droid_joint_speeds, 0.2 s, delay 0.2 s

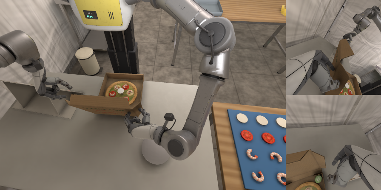R joints 109 52 -119 112 -84 47 -59, 496 -89 1116, -30 47 -83, 63 -55 -54, 19, tips 15 26 134, 17 75 135, 7 48 80, -11 44 71. L joints 72 56 -113 64 -3 82 127, 544 229 1085, -84 -35 -40, -44 89 13, 19, tips 14 -25 134, 16 -75 135, 7 -47 80, -11 -44 71. Torso joints 888. Base. Camera 787 313 1603, -54 -10 -84, -14 99 -3

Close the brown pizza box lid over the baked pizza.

[-0.26, 0.09, 0.19, -0.15, 0.58, 0.33, -0.91, 0.78, -0.001, -0.007, 0.000, 0.000, 0.005, 0.000, 0.000, 0.000, 0.000, 0.000, 0.000, 0.000, 0.06, 0.37, 0.06, 0.64, -0.20, -0.51, -0.17, 0.81, 0.000, 0.000, 0.000, 0.000, 0.000, 0.000, 0.000, 0.000, 0.000, 0.000, 0.000, 0.000, -0.001, 0.000, 0.000, 0.00]
